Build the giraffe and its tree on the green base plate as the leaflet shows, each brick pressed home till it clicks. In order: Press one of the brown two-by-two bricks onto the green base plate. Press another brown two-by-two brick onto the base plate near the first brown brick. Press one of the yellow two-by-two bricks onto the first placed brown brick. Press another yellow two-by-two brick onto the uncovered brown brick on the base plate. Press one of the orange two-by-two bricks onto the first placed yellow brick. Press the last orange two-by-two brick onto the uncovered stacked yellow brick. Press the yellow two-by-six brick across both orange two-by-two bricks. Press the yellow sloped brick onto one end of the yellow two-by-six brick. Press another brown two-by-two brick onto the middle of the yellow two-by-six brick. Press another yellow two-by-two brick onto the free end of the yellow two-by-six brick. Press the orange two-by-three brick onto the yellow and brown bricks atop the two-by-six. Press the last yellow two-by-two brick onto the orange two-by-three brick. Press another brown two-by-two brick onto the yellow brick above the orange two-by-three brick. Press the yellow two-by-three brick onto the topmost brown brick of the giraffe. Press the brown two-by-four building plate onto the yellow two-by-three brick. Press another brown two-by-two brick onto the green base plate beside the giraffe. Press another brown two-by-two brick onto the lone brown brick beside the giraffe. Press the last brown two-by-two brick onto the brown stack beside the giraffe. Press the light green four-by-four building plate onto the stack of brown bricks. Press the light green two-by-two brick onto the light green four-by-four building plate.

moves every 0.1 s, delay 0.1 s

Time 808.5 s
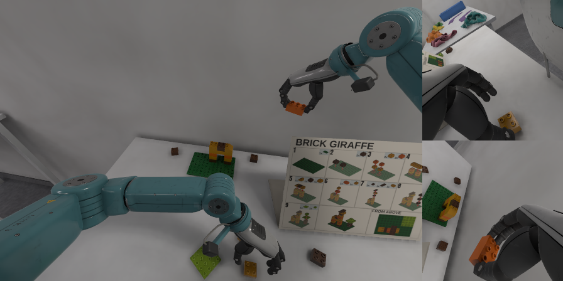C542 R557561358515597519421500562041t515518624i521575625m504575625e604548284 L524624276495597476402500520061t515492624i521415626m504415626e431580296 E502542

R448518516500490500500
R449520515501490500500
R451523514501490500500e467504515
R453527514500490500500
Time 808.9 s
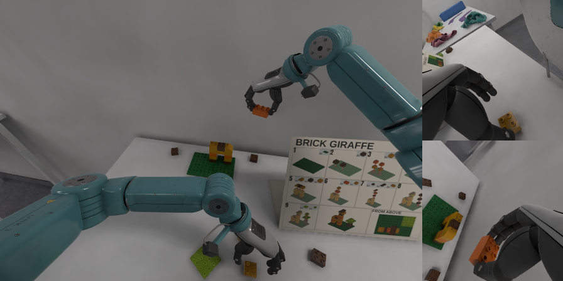C542 R535568365512597521413500550041t515518624i521575625m504575625e590551293 L524624276495597476402500520061t515492624i521415626m504415626e432580296 E502542

R454529514500490500500
R457535513500490501500
R461538512501490500500
R467543510501490500500
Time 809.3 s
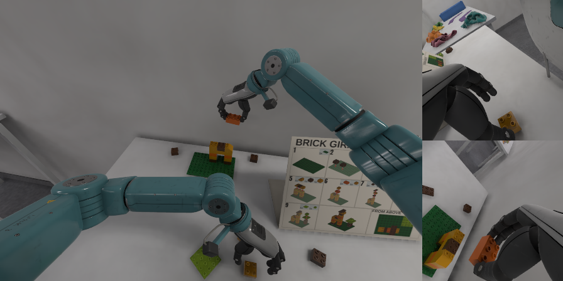C542 R517579370509597522407500538041t515518624i521575625m504575625e574553298 L524624276495597476402500520061t515492624i521415626m504415626e431580296 E502542

R472546508501490500500
R481542506501492500500
R489533504500494500500
R496518501
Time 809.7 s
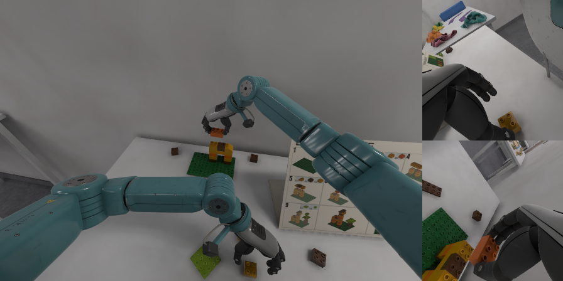C542 R503599374506597523403500523041t515518624i521575625m504575625e559558299 L524624276495597476402500520061t515492624i521415626m504415626e432580296 E502542

R499506500
R500500500501500500500
hold
hold
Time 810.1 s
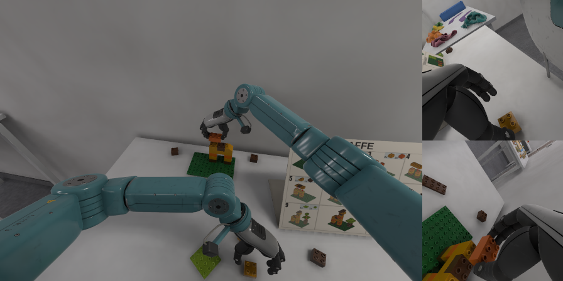C542 R502604375505597523402500520041t515518624i521575625m504575625e557559299 L524624277495597476402500520061t515492624i521415626m504415626e431580296 E502542

R501505500501499500500
R502511499501498499500
R502513499501499499500
R500511499
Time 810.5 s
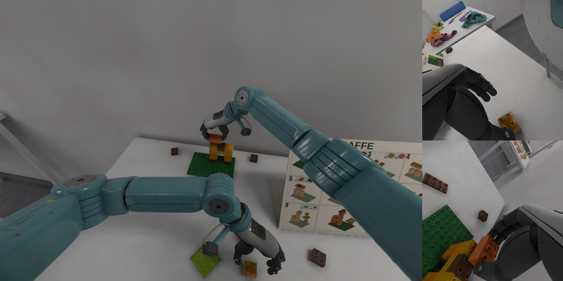C542 R502606375505597525402501519041t515518624i521575625m504575625e557561299 L524624277495597476402500520061t515492624i521415626m504415626e431580296 E502542

R500508500
R500506500
R500507500
R501509499
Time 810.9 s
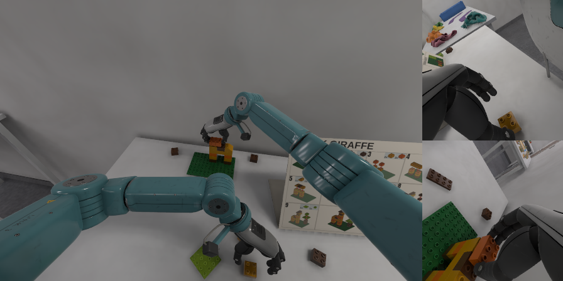C542 R503610375506597525402501519041t515518624i521575625m504575625e557562298 L524624277495597476402500520061t515492624i521415626m504415626e431580296 E502542

R502512498
R503515498
R503514499
hold
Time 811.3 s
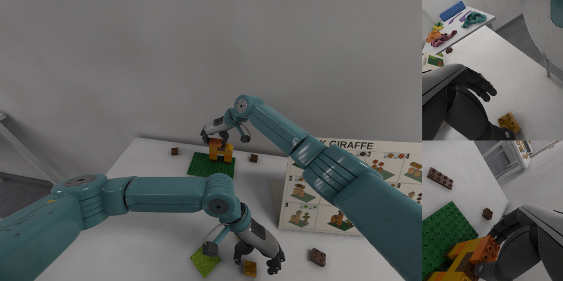C542 R503611375505596526402500519041t514518624i521574625m504575625e557564298 L524624277495597477402500520061t515492624i521415626m504415626e431580296 E502542

hold
R501505499t502518497i500489498m500493499 L499518501t500493500i500505500m500506500
R500500500t500501500i500500501m500499500 L498534501t500487500i500510500m500511500
R500499501t500499500i500501500m500501500 L499533500t500487500i500511500m500512500
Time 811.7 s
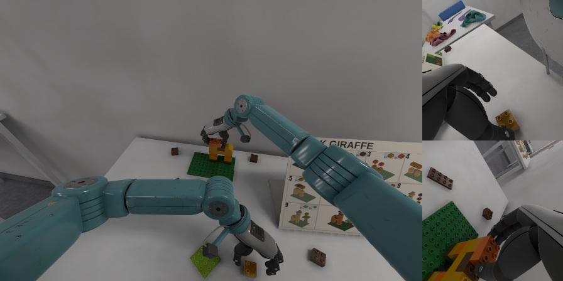C542 R502611375505596526402500519042t514518624i521575625m504575625e557564298 L524626277495597477402500520059t515491624i521416626m504416626e431581295 E502542

R500498500t500499500i500502500m500502500 L500521500t500489500i500512500m500513500
R500497500t500499500m500502500 L500510500t500490500i500513500m500513500
R500495500t500498500i500502500m500502500 Lt500490500i500512500m500511500
R500487500t500492500i500508500m500507500 Lt500499500i500507500m500501500
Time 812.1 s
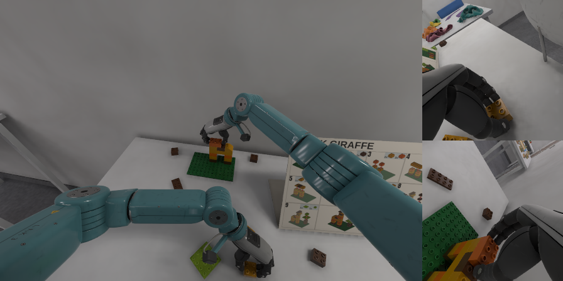C542 R502610375506597525402501519047t514515624i521577625m504577626e557563298 L523636276495597476402500520028t515476625i521432626m504433626e431585292 E502542

R501479500t500491500i500510500m500509500 Lt501488496i500507497m501504497
R508472499t501494500i500507500 Lt502475492i499514495m501508496
R516469497e522488502 Lt503466487i499520492m501512495
R527467495 Li499521492
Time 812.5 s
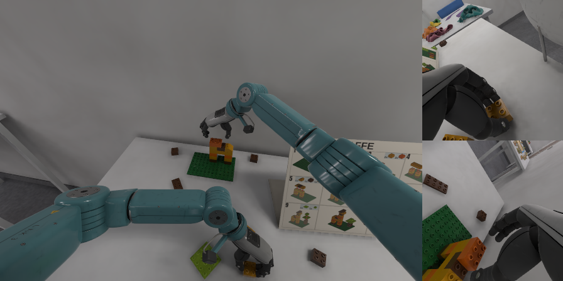C542 R505601374506597525402501519064t515507624i521586626m504586626e559560299 L523636276495597476402500520026t515475624i521434626m504434625e431585292 E502542

R537467494 Lt503467487i499522491m500513495
R544474493
R548482493 Lt504467487i498522492
R551492492
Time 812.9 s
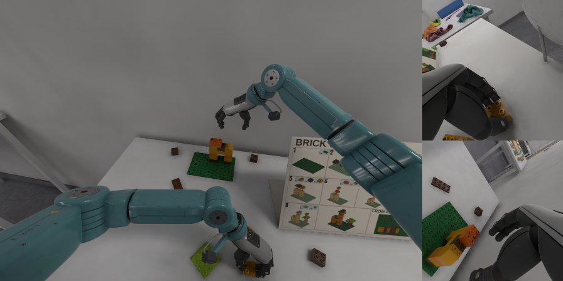C542 R518589372506597526402501519064t515507624i521586626m504586626e573557298 L523636277495597476402500520025t515475624i522435625m504434625e431585292 E502542

R551499492
R542505493
R530508495
R516506497
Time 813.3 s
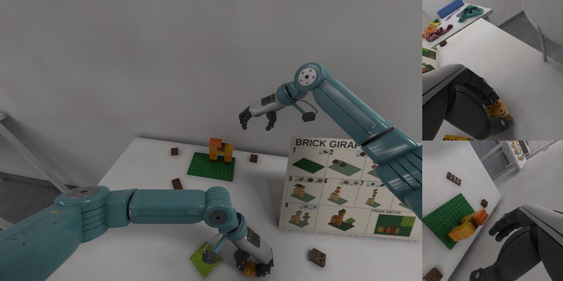C542 R539588368505597526402500519064t515507624i521586626m504586626e587559292 L523636277495597476402500520025t515474624i520434626m504434625e431585292 E502542

hold
hold
hold
L500495500
L500490500
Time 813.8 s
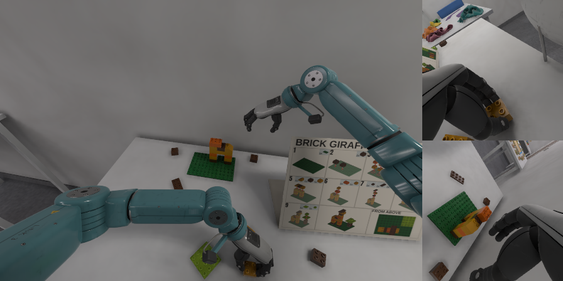C542 R542589367506597525402501519064t515507624i521586626m504586626e590560291 L523636277495597476402500520025t515474624i520434626m504434625e431585292 E502542

L500483500
L499480502500499500500
L497481512500495500500
L494485523500489500500e488489506
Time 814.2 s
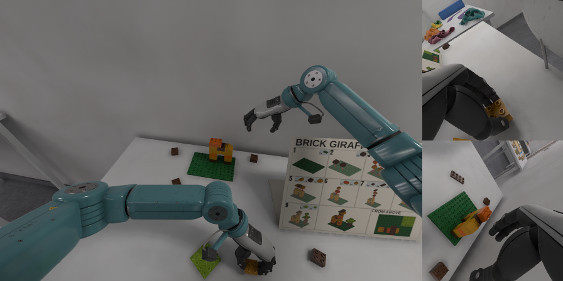C542 R542589368506597525402501519064t515507624i521586626m504586626e590560291 L523630277495597477402500519025t515474624i520434626m504434625e431583294 E502542

L492485532500485500500
L491484538500482500500
L490483540500481500500
L489484541500481500500
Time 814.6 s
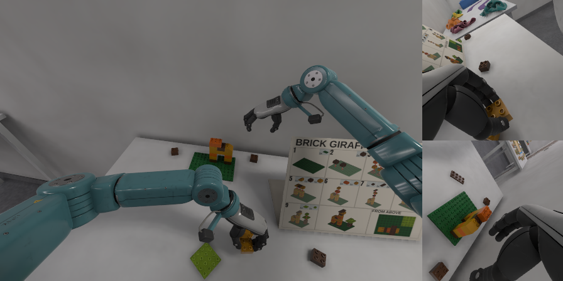C542 R542589368506597525402501519064t515507624i521586626m504586626e590559291 L521623289500597476400500499025t515474624i520434626m504434625e425578296 E502542

L489485541500481500500
L490486541500481500500
L490486542500481500500
L490486541500481500500
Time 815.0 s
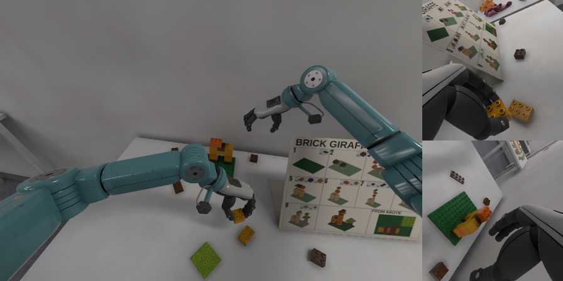C542 R542589368506597525402501519064t515507624i521586626m504586626e590559291 L517617304506597476403500475025t515474624i520434626m504434625e420575297 E502542

L489487542500481500500
L490487542501481500500
L490487541501481500500e498489505
L490488541500481500500
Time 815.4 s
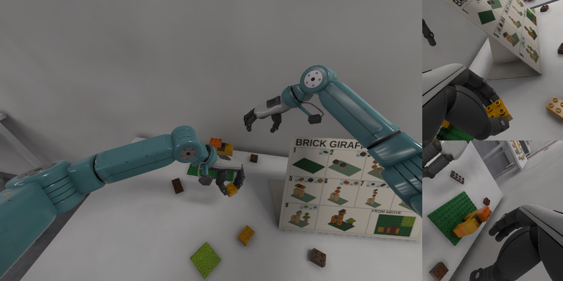C542 R542589368506597525402501519064t515507624i521586626m504586626e590559291 L513611324513597479416500446025t515474624i520434626m504434625e418571298 E502542

L489488542500481500500
L490489541500481500500
L490489541501481500500t502467487
L490490542501481501500
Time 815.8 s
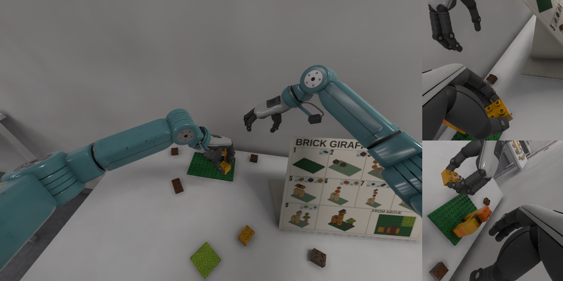C542 R542589367506597525402501519064t515507624i521586626m504586626e590559291 L509606342518597483434500425025t515474624i520434626m504434625e419567300 E502542

L489490542501481501500
L490491542500481500500
L490492542500481500500
L490492541501482500500e517487507
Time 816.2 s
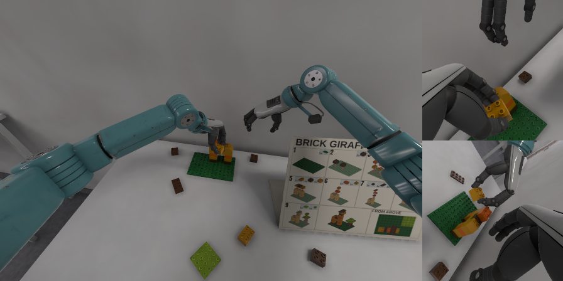C542 R542589367506597525402501519064t515507624i521586626m504586626e590559291 L505602360522597489457499410025t514474624i520434626m504434625e424564302 E502542

L492494534501484500500
L494496526501488500500
L496498514501494500500
hold
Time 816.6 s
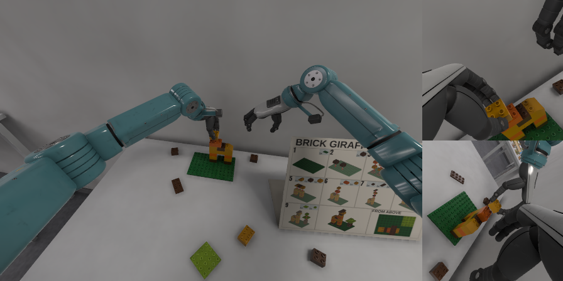C542 R542589367506597525402501519064t515507624i521586626m504586626e590559291 L501599375524597494478500402025t514474624i520434626m504434625e431559305 E502542

hold
L500501500
hold
hold
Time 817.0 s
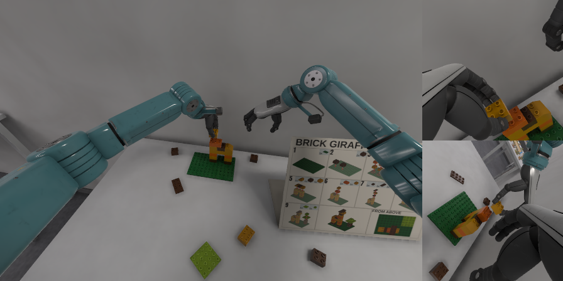C542 R542589367506597525402501519064t515507624i521586626m504586626e590559291 L501599376524597495480500402025t514474624i520434626m504434625e431559305 E502542

hold
L501506500
L501512500501501499500
L501514500
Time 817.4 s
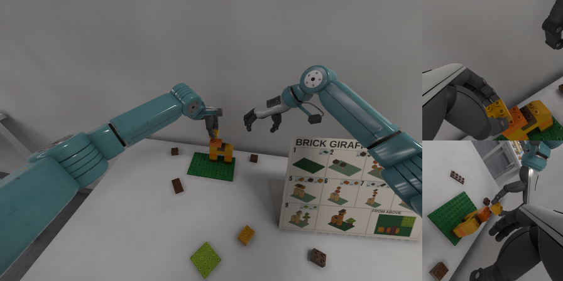C542 R542589367506597525402501519064t515507624i521586626m504586626e590559291 L501601376524597495480500402025t514474624i520434626m504434625e431560305 E502542

L500510500
L500508500t504468488
L500507500
L500507499
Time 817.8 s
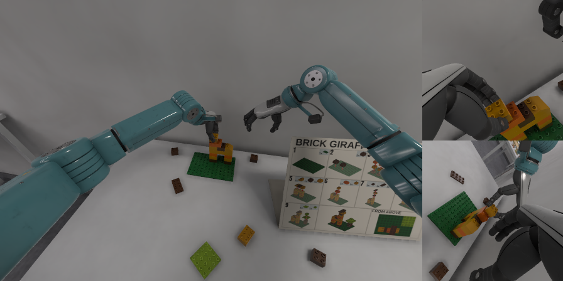C542 R542589367506597525402501519064t515507624i521586626m504586626e590559291 L501605376525597496479501402025t515474624i520434626m504434625e431562304 E502542

L499507499
L498510499
R500501501 L498513498
hold
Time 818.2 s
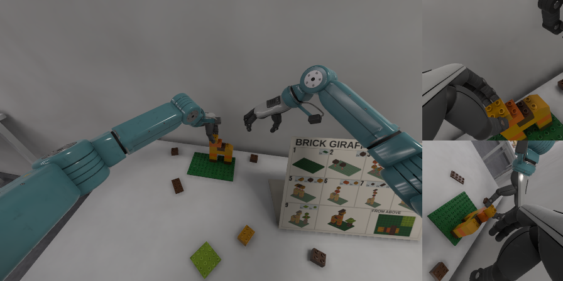C542 R542589368506597525402501519064t515507624i521586626m504586626e590559291 L501606377525597497479502402025t515474624i520434626m504434625e431563304 E502542

hold
hold
L499504499t501483495i500512496m500507498
L500500500t500499500i500501500m500501500
L500499500t500501500i500499500m500499500
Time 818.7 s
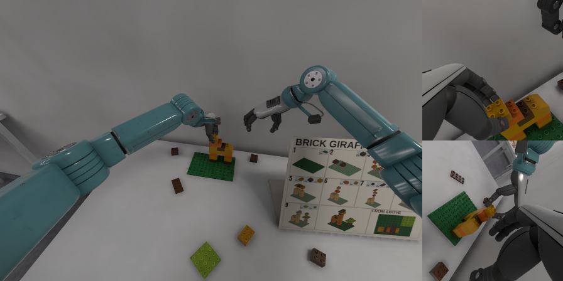C542 R542590368506597525402501519064t515507624i521586626m504586626e590560291 L501606376525597496479502402026t515475624i521434626m504434626e431563304 E502542

L500498500t500501500i500498500m500498500
L500497500t500501500i500498500m500498500
L500494500t500502500i500498500m500498500
L500486500t500507500i500493500m500493500
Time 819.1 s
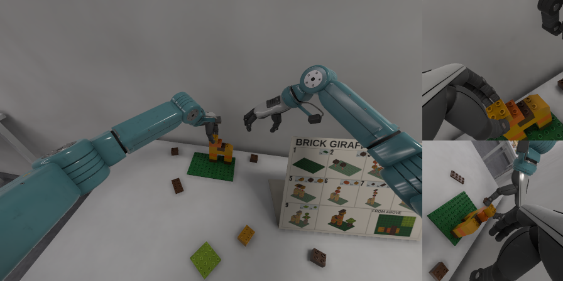C542 R542589368506597525402501519064t515507624i521586626m504586626e590559291 L501605376525597496479501402031t515477624i521431626m504431626e431563304 E502542

L500479499t500511500i500488500m500488500
L500476490t500510500i500488500m500488500e490489502
L499475479
L499474468m500497499
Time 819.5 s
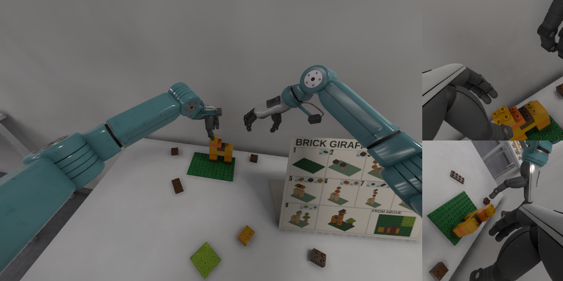C542 R542589368506597525402501519064t515507624i521586626m504586626e590559291 L501597373525597496479501402053t515487624i521419626m504419626e429560304 E502542

L499475462
L499482464
L499490471
L499496484
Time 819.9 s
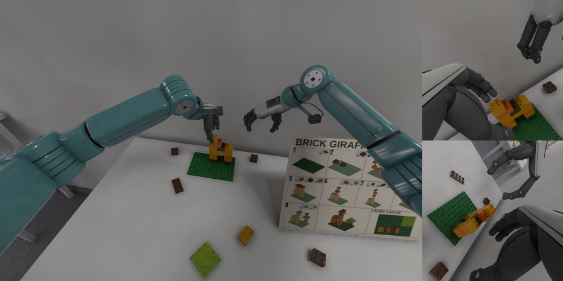C542 R542589368506597525402501519064t515507624i521586626m504586626e590559291 L500588359525597497479502402056t515489624i521417626m504418625e420558303 E502542

L500499494
hold
hold
hold
B501504498
